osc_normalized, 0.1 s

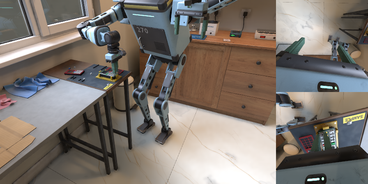R 411 -32 811, 0 0 -100, 98 22 0, 13. L 366 415 1093, 0 0 -100, 0 -100 0, 110. Base. Camera 1106 766 1288, -64 -56 -52, -65 76 -3

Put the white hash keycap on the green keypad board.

[0.002, -0.006, -0.007, 0.006, -0.012, 0.000, 0.81, 0.000, 0.000, 0.000, 0.000, 0.000, 0.000, -1.00, 0.000, 0.000, 0.000]
